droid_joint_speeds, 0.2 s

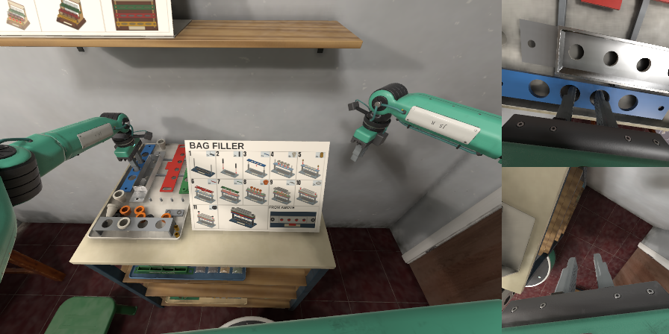R joints 87 61 -90 92 -92 87 -1, 616 -418 159, 1 0 -100, 53 -85 0, 27. L joints 83 31 -110 39 -76 71 -89, 774 419 22, 0 0 -100, -100 10 0, 30. Torso joints 660. Base. Camera 137 -7 632, 69 -6 -72, -8 -100 0

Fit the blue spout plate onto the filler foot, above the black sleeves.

[0.00, 0.00, 0.00, 0.00, 0.00, 0.00, 0.00, 0.75, 0.00, -0.01, 0.00, -0.02, 0.00, 0.01, -0.01, 1.00, 0.000, 0.000, 0.000, 0.00]
